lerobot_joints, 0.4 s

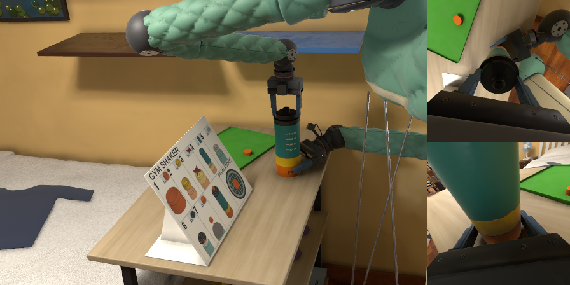R joints -4 6 -23 90 78 -61 93, 550 103 27, 9 95 -29, 100 -10 0, 85. L joints 76 42 -108 123 65 -73 -143, 550 107 227, 0 0 -100, -77 -64 0, 72. Torso joints 945. Base. Camera -829 1044 889, 82 -39 -41, -46 -88 -9
{"right_j1.pos": -3.8, "right_j2.pos": 5.8, "right_j3.pos": -22.6, "right_j4.pos": 90.4, "right_j5.pos": 77.7, "right_j6.pos": -61.4, "right_j7.pos": 92.9, "right_grip.pos": 77, "left_j1.pos": 75.7, "left_j2.pos": 41.7, "left_j3.pos": -108.4, "left_j4.pos": 122.8, "left_j5.pos": 64.7, "left_j6.pos": -73.1, "left_j7.pos": -143.3, "left_grip.pos": 65, "t1.pos": 945.5, "forward.pos": 0.0, "left.pos": 0.0, "turn_left.pos": 0.0}

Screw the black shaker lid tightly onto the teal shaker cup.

{"right_j1.pos": -3.8, "right_j2.pos": 5.8, "right_j3.pos": -22.6, "right_j4.pos": 90.4, "right_j5.pos": 77.7, "right_j6.pos": -61.4, "right_j7.pos": 92.9, "right_grip.pos": 68, "left_j1.pos": 78.1, "left_j2.pos": 41.0, "left_j3.pos": -111.4, "left_j4.pos": 122.7, "left_j5.pos": 65.3, "left_j6.pos": -71.2, "left_j7.pos": -166.2, "left_grip.pos": 80, "t1.pos": 945.3, "forward.pos": 0.0, "left.pos": 0.0, "turn_left.pos": 0.0}
